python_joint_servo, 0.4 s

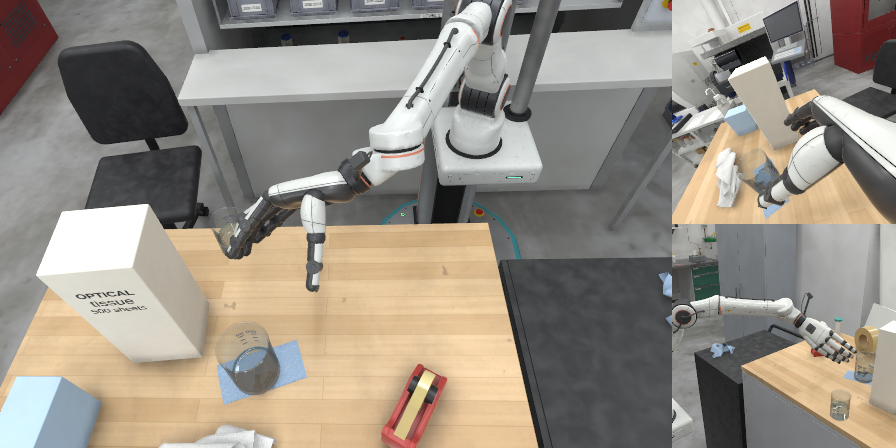R joints 28 24 74 -70 50 123, 726 -494 197, 73 -34 -59, -43 -91 0, 136, tips 21 -13 176, 29 146 177, 6 146 178, -18 147 173, -40 145 147. Torso joints 528. Camera 1149 -327 846, -61 -7 -79, -3 100 -7
arm.servo_j([0.491, 0.423, 1.286, -1.219, 0.871, 2.144])
arm.gripper.move(0.136)
arm.move_thumb(0.021, -0.013, 0.176)
arm.move_index(0.029, 0.146, 0.177)
arm.move_middle(0.006, 0.146, 0.178)
arm.move_ring(-0.018, 0.147, 0.173)
arm.move_little(-0.040, 0.145, 0.147)
torso.move(0.528)

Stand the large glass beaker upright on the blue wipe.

finish()
